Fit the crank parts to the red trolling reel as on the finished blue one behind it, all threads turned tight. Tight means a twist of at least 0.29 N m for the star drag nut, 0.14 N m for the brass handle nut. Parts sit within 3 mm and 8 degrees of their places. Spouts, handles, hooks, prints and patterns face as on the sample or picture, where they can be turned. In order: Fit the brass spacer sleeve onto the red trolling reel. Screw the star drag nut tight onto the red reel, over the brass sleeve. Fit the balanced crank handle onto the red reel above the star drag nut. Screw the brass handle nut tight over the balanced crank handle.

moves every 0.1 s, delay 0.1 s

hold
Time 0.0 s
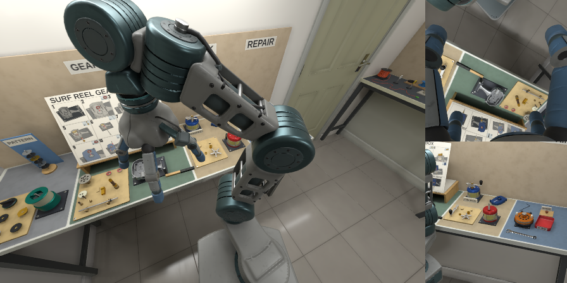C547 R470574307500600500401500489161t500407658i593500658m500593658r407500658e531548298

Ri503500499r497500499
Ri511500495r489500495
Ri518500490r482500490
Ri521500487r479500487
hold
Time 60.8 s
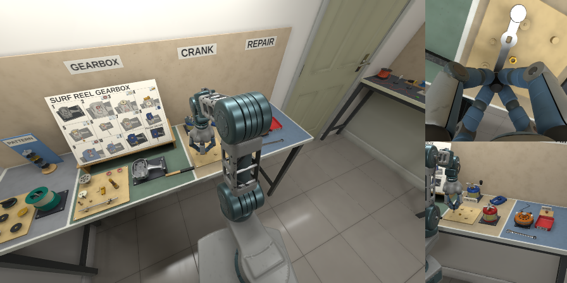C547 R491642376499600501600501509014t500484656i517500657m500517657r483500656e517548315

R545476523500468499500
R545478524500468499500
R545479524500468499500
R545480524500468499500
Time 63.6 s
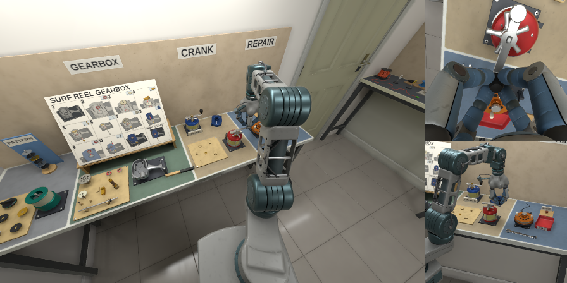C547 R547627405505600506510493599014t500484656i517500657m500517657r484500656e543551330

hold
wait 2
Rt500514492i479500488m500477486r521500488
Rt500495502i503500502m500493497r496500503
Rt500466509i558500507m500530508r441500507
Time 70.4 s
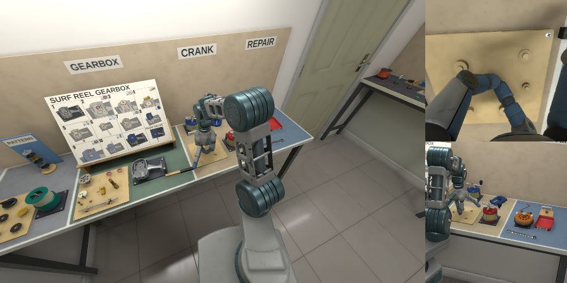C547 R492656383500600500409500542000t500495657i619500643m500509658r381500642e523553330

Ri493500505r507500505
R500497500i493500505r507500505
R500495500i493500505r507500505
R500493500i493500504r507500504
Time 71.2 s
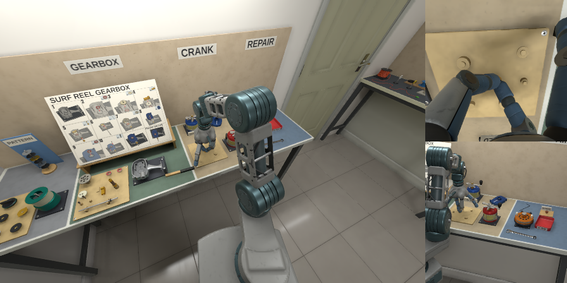C547 R492652383500600500409500542000t500495657i603500653m500509658r397500653e524552329

Ri496500502
hold
R501498500
R505490501500495500500
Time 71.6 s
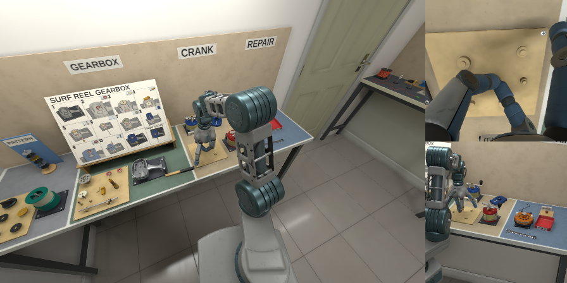C547 R492652383500600500409500542000t500495657i598500656m500509658r402500655e524552328

R510481504500488500500
R518473508500481500500
R526469511500476500500
R532468513500474500500
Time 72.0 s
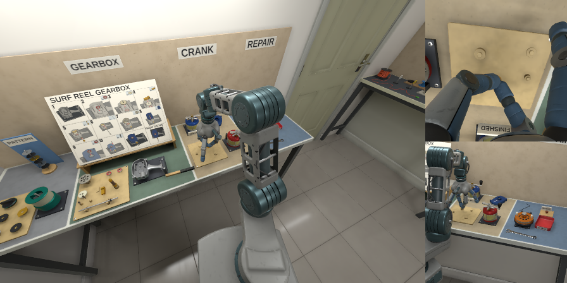C547 R497643385500600500403500523000t500495657i597500656m500509658r402500655e528551326

R535471513500474500500
R536473514500474500500
R537475515500474500500
R539478515500474499500
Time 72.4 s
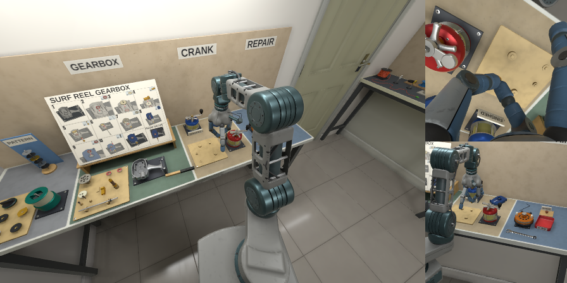C547 R512631391499600500401499485000t500495657i597500656m500509658r402500655e536550325

R539481516500474499500
R537487515500476500500
R534495514500478500500
R524505509500483500500
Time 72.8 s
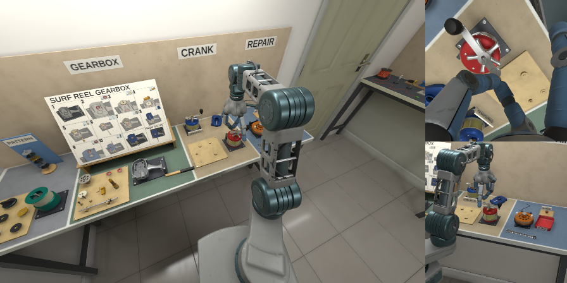C547 R528624397500600500413500450000t500495657i597500656m500509658r402500655e544551327

R513511505500488499500
R504509502500494499500
R501503501500498500500
hold
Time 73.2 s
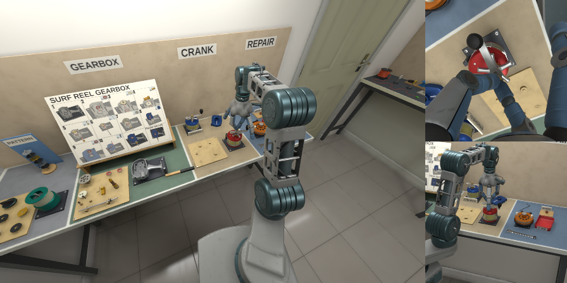C547 R533627399500600499422500438000t500495657i597500656m500509658r402500655e547552329

hold
hold
R499501500
R500502501
R500503501
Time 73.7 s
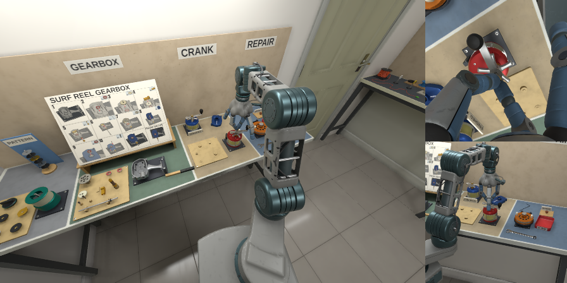C547 R533627400500600500422500438000t500495657i597500656m500509658r402500655e547552330

R500503500
R500504500
R500504500501502500500
R500503500501513500500
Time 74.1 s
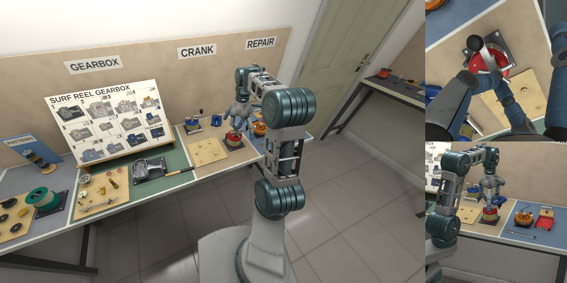C547 R534629400500600500422500438000t500495657i597500656m500509658r402500655e547552330

R500500500500527500500
R500501500500543500500
R500501500500554500500
R500500499500559500500
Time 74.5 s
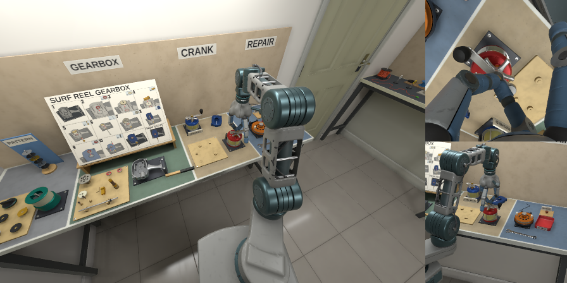C547 R534629400500600500402500480000t500494657i597500656m500509657r402500655e546552330

R500501500500560500500
R500501500500560500500
R500500500500560500500e496499500
R499500500500560500500
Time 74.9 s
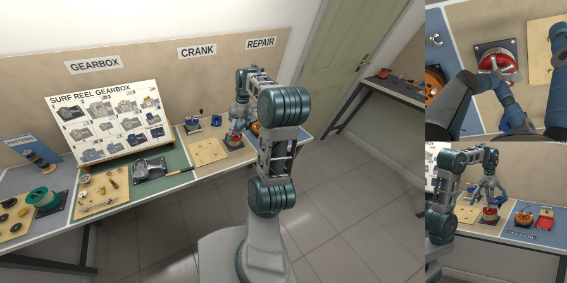C547 R534629399500600500422500563000t500494657i597500656m500509657r402500655e543551329

R499500500500560500500
R499500500500560500500
R499500500500560500500
R500500500500560500500
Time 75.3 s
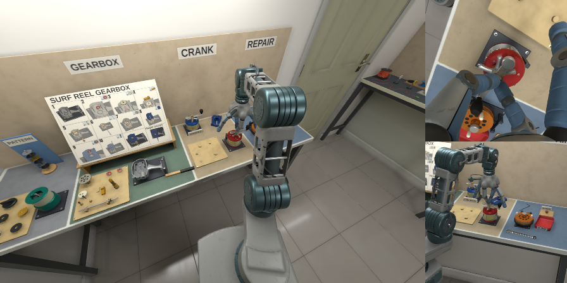C547 R533629399500600500498500600000t500494657i597500656m500509657r402500655e540551328

R500501500500560501500
R500501501500560501500
R500500501500560500500
R500500501500560500500
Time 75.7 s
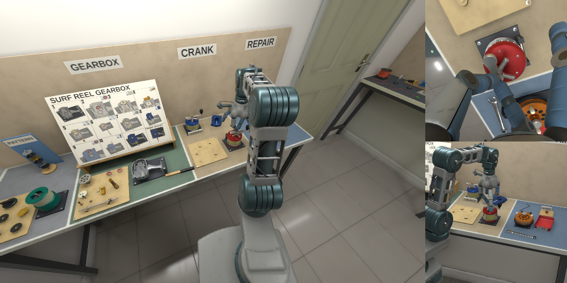C547 R533630399500600500576500565000t500494657i597500656m500509657r402500655e536551328

R500501501500560500500
R500501501500560500500
R500501501500560500500
R500500500500560500500
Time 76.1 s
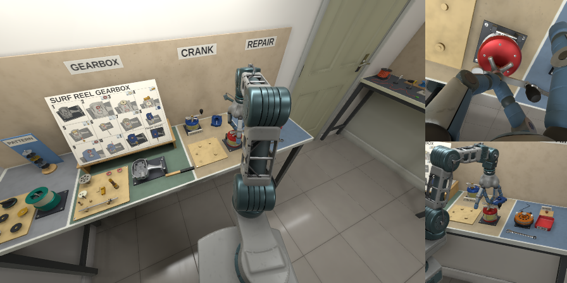C547 R533630400500600500598500483000t500494657i597500656m500509657r402500655e532551329

R500500500500559500500
R500500500500555500500
R500500500500549500500
R500500500500538500500
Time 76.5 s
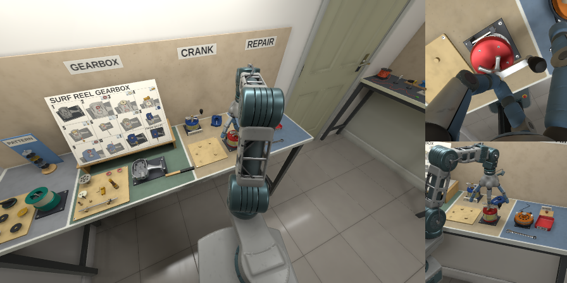C547 R533630400500600500554500416000t500494657i597500656m500509657r402500655e529552329

R500500500500527500500
R500500500500515500500
hold
hold
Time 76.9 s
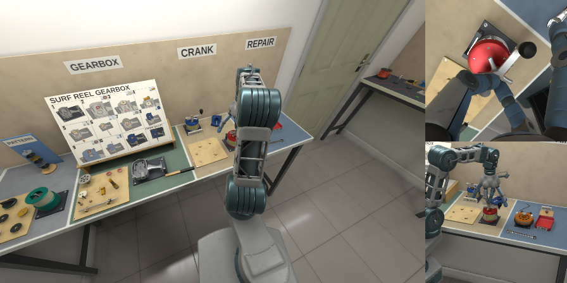C547 R533630400500600500522500402000t500494657i597500656m500509657r402500655e528552329

hold
R500500499500500500500t500513492i502500499m500480487r498500499
Rt500504496i513500493m500490493r489500494
R500499499500496500500t500493499i519500488m500503498r480500488
R500499499500490500500t500490500i518500489m500508500r481500488
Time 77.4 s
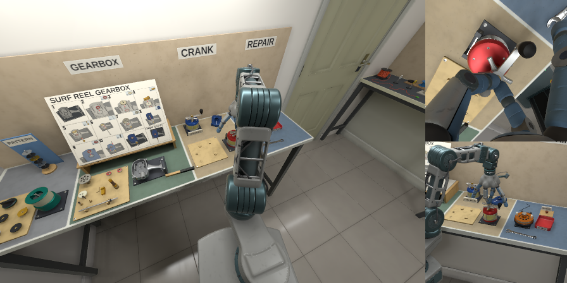C547 R533630400500600500523500403000t500493657i603500653m500508657r397500653e528552329

R500499499500480500500t500491501i514500490r486500490
R501500500500470500500i511500491r490500492
R500500500500457500500r493500494
R500500500500447500500
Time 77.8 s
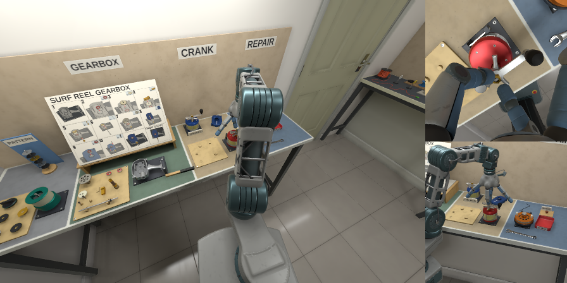C547 R533629400500600500555500416013t500484657i621500641m500516657r379500641e528551329

R500500500500441500500
R501499500500440500500
R500499500500440500500
R500500500500440500500
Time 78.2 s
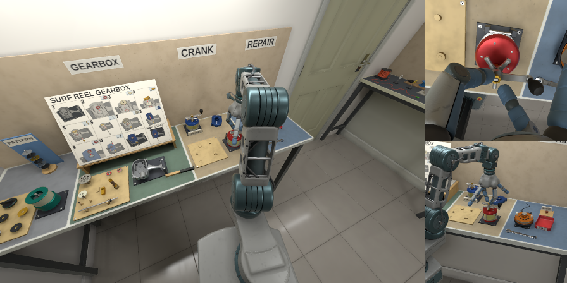C547 R533629400500600500599500486014t500484657i624500638m500516657r376500638e531551329

R500501500500440500500
R500500500500441500500e513500501
R500500500500441500500
R501500500500440500500
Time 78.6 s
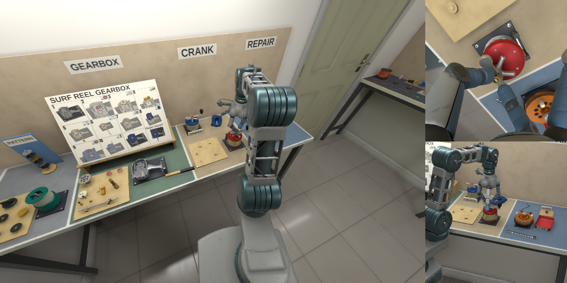C547 R533629400501600500574499567014t500484657i624500638m500516657r376500638e535551328

R500500500499440500500
R500500500499440500500
R500500500500440500500
R500500500500441500500
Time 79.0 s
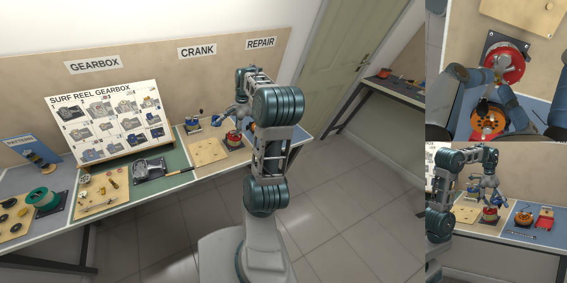C547 R534629400500600500495500600014t500484657i624500638m500516657r376500638e539551329

R500500500500441500500
R500500500500440500500
R500499500500440500500
R500499500500440500500
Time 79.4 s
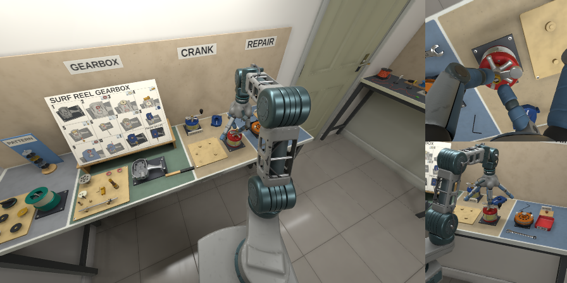C547 R533629400500600500420500560014t500484657i624500638m500516657r376500638e543551329

R500500500500440500500
R500501500500441500500
R500501500500446500500
R500501500500452500500
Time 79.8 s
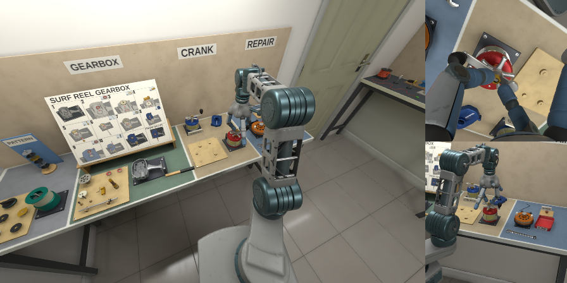C547 R533629400500600500402500478014t500484657i624500638m500516657r376500638e545552329

R500501500500462500500
R500501500500472500500
R500501500500485500500
hold
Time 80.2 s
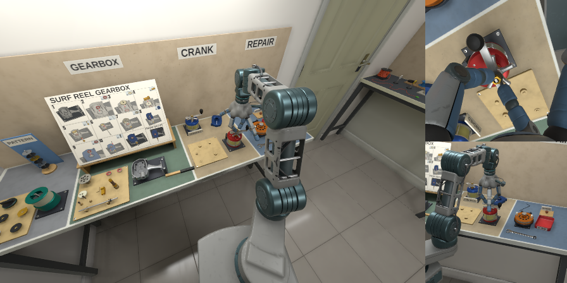C547 R533630400500600500425500433014t500484657i624500638m500516657r376500638e547553330

hold
R500500500500499500500t500505500m500496500
R500500500500497500500
Rt500505500m500495500
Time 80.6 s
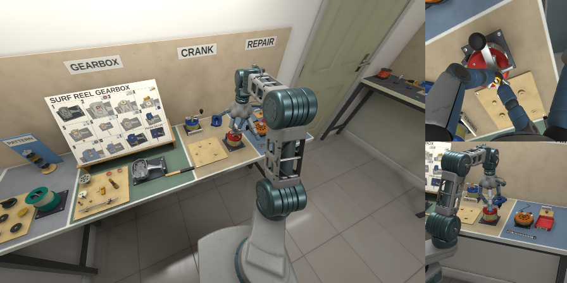C547 R533630400500600500427500431010t500486658i624500638m500515657r376500638e547553330

R500501500500499500500t500505500m500495500
Rt500505500m500495500
Rt500501500m500499500
Rt500507496i499500501m500490495r502500502
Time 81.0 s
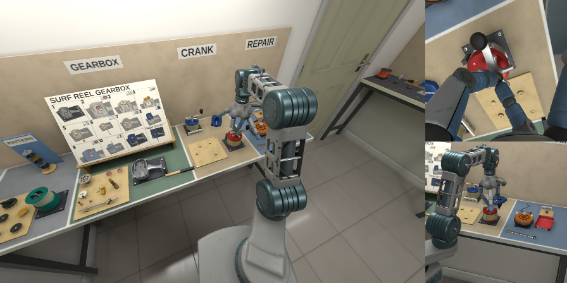C547 R533630400500600500429500430001t500491658i624500638m500510658r376500638e547553330

R500502500500502500500t500508496i497500502m500489494r504500504
R500502500500513500500t500508496i497500503m500488494r505500505
R500502500500526500500t500508496i496500503m500489494r506500505
R500502500500540500500i494500505m500487493r503500502
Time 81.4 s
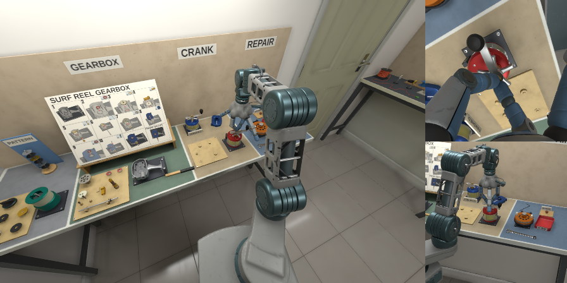C547 R533630400500600500421500439000t500493657i621500641m500508657r380500642e547553330

R500502500500551500500t500509495m500486492
R500502500499556500500i494500504m500485491r503500503
R499502500499557500500t500510494i496500503m500484490r505500504
R499502500500557500500t500511494i496500503m500483490
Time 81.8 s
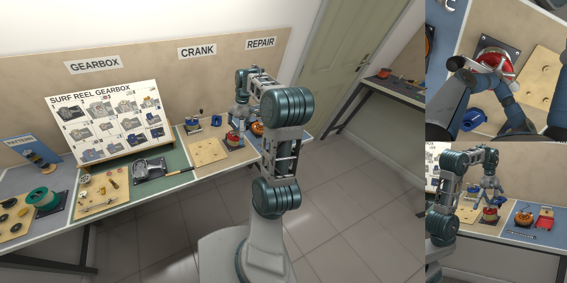C547 R534630400500600500400500507000t500493657i615500646m500508657r383500644e545552330

R500502500500557500500t500512493m500482489r502500501
R500502500500557500500t500513492i498500502m500481488r502500501
R500502500499557500500i498500501m500480487r502500502
R500502500500558500500t500514491m500479486r503500502
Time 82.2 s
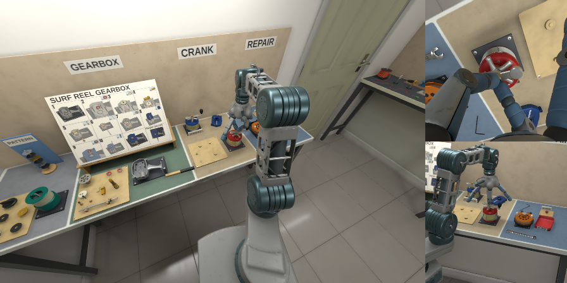C547 R533630400500600500438500578000t500493657i612500648m500508657r387500647e542551329

R500502500500558500500t500515491i501500499m500477485r503500502
R500502500500557500500t500516490i498500501m500476484r501500500
R500502501499557500500i497500502m500475483r502500501
R500502501500557500500t500517489m500474482r503500501
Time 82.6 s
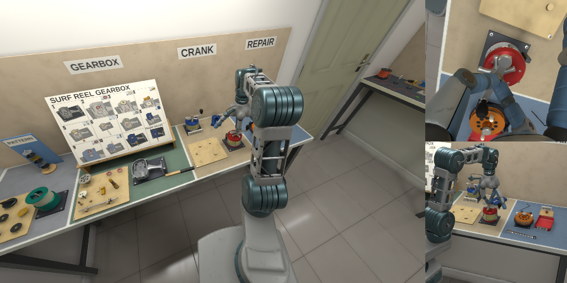C547 R533630400500600500516500599000t500493657i611500648m500508657r390500649e539551329

R500502500500557500500i497500502r503500502e496500500
R500502500500557500500t500519488i497500502m500473480r503500502
R500502500500557500500t500519487m500472479
R500502500500558500500t500520487i498500501m500471479r502500501
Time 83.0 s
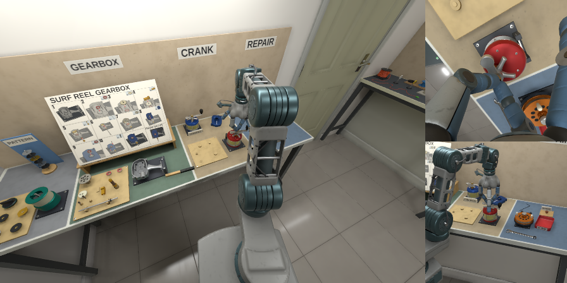C547 R533630400500600500583500556000t500493657i607500651m500508656r393500651e536551329

R500502500500557500500t500520486i498500501m500470477r502500501
R500502500500557500500t500521485i498500501m500469476r502500501
R500502500500557500500t500522485i498500501m500468475r502500501
R500502500500557500500t500523484i498500501m500467474r502500501
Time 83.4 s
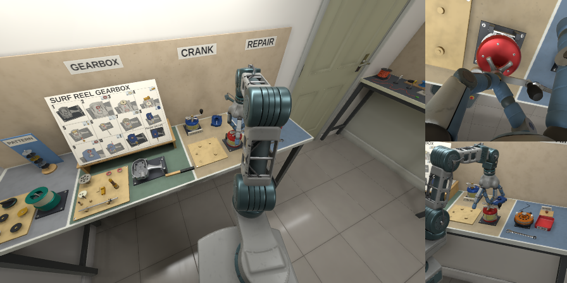C547 R533630400500600500597500476000t500493657i605500652m500508656r395500652e533551329

R500502500500557500500
R500502500500553500500t500524483i497500501m500465472r503500502
R500502500500547500500
R500502500500537500500t500525482i497500501m500464470r503500502
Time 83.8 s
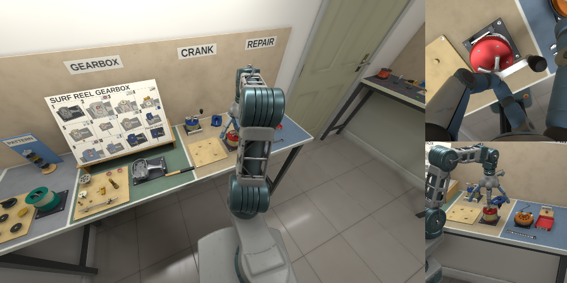C547 R533630400500600500552500415000t500493657i602500653m500508656r397500653e529551329

R500502500500527500500t500526481i498500501m500463469
R500502500500515500500i498500501m500462467r502500501
Rt500527480i498500502r502500501
Rm500461466r502500501
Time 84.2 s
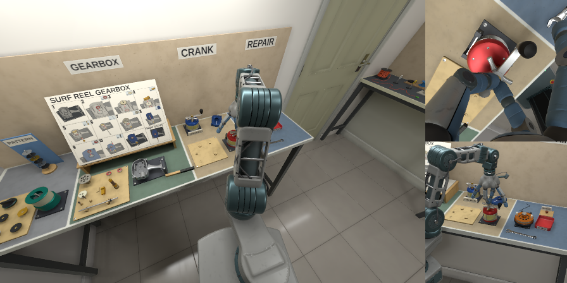C547 R533630400500600500522500402000t500493657i600500654m500508656r400500655e528552329

hold
hold
R500500500t500524482i501500499m500464470r499500499
R500499500500499500500t500512491i511500493m500480485r489500493
R500498500500496500500t500496499i516500490m500501498r485500491
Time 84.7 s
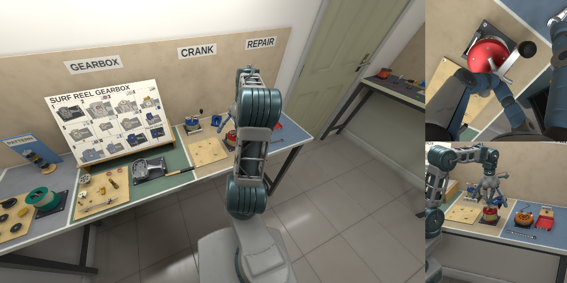C547 R533630400500600500522500402000t500493657i599500655m500508656r401500655e528552329

R500497500500490500500t500491501i519500488m500509501r480500487
R500497500500481500500t500491502i517500487r483500487
R500500500500471500500r489500491
R501501500500459500500r494500495
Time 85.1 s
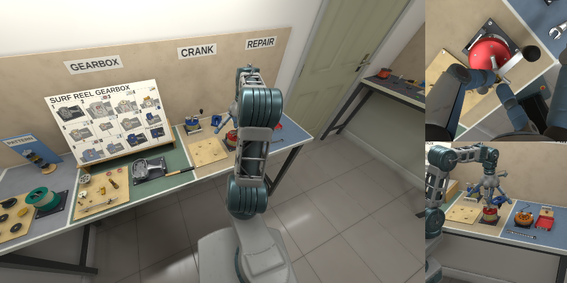C547 R533629400500600500542500409011t500485657i620500642m500514657r380500642e528552329

R501500500500448500500
R500500500500443500500
R500500500500442500500
R500500500500442500500
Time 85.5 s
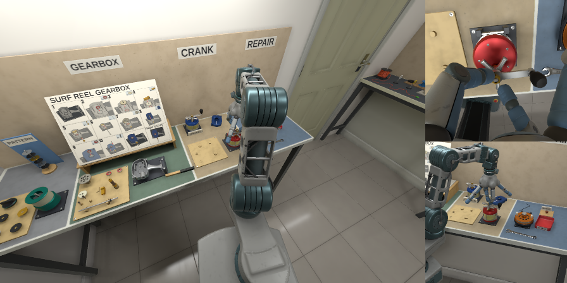C547 R533630400500600500593500462014t500484658i624500638m500517657r376500638e531551329

R500500500500442500500
R500500499500442500500
R500500499499442500500
R500500500499442500500
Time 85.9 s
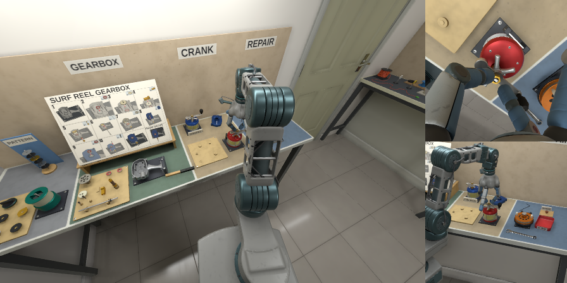C547 R533629399500600500589499545014t500484658i624500638m500517657r376500638e534551328

R500500501500442500500
R500500500500443501500
R500500500500443500500
R500500500500442500500
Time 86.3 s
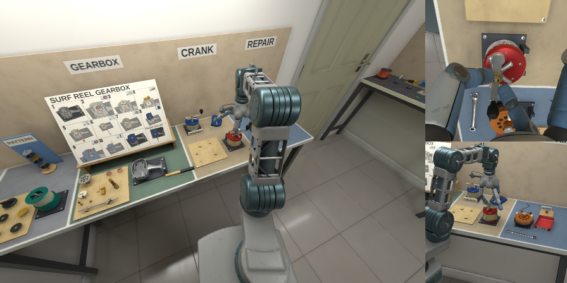C547 R533629400500600500526500597014t500484658i624500638m500517657r376500638e537551329

R500500500500442500500
R501500500500442500500
R500500500500442500500e511502502
R500500500500442500500
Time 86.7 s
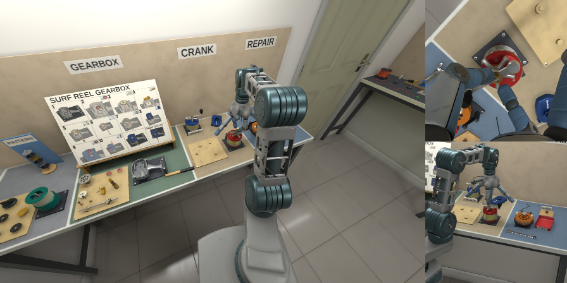C547 R533630400500600500444500583014t500484658i624500638m500517657r376500638e541551329

R500499500500443500500
R500499500500443500500
R500500500500442500500
R500500500500442500500
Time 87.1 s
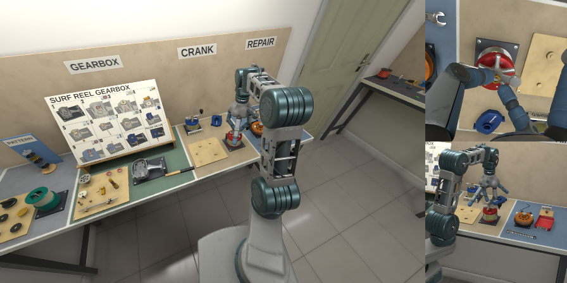C547 R533629400500600500401500513014t500484658i624500638m500517657r376500638e545552329

R500500500500443500500
R500501500500447500500
R500501500500453500500
R500501500500463500500
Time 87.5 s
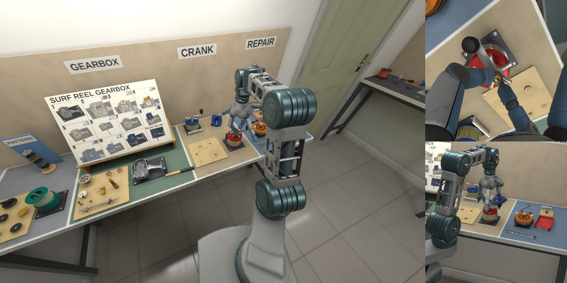C547 R533630400500600500422500438014t500484658i624500638m500517657r376500638e547553330

R500501499500473500500
R500501500500486500500
hold
R500500500501500500500
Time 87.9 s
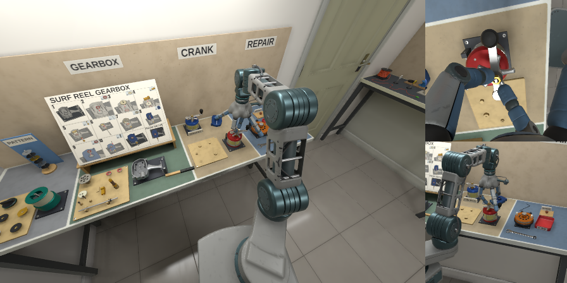C547 R533630400500600500446500416014t500484658i624500638m500517657r376500638e548553330

hold
R500500499500500500500
R500500500500507500500t500505500m500495500
R500500500500519500500
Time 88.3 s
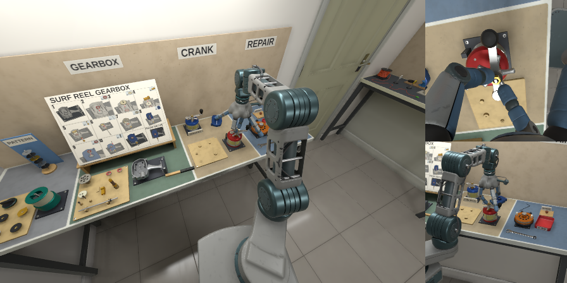C547 R533630400500600500446500416014t500484658i624500638m500517657r376500638e548553330

R500500500500521500500t500506500m500495500
R500501500t500506500m500495500
R500502500500503500500t500506500m500495500
Rt500502499m500499499
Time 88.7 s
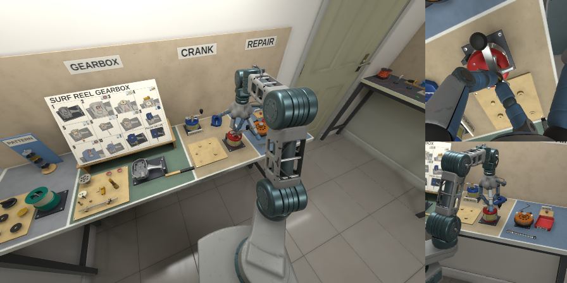C547 R533630400500600500429500430002t500490658i624500638m500511658r376500638e547553330

Rt500508496i499500501m500489495r501500501
Rt500508496i497500502m500488494r503500503
R499502500499506500500t500508496i496500503m500487494r504500503
R499502500499518500500t500508495i496500503m500488493r504500503
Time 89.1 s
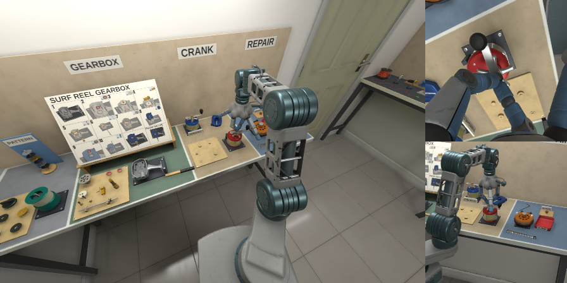C547 R533630400500600500428500431000t500493657i622500640m500508657r378500640e547553330

R499502500500533500500t500509495i494500505m500487492r503500503
R500502500500546500500t500510494i496500503m500485491r506500505
R500502500500554500500t500511494i496500504r506500505
R500502500500557500500t500512493i496500503m500483490r503500503
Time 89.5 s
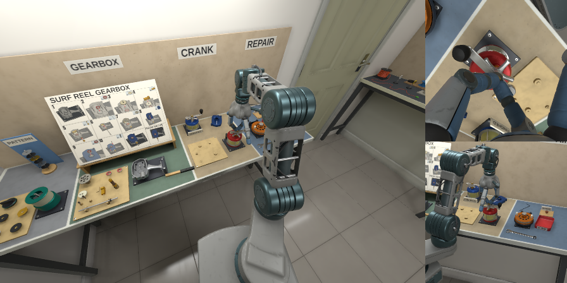C547 R533630400500600500403500477000t500493657i617500644m500508657r383500644e546552330

R500502500500557500500i496500503m500482489r502500501
R500502500499557500500t500513492i498500501m500481488
R500502501499557500500t500514492i497500502m500480487
R500502500500557500500t500515491m500479486r504500502
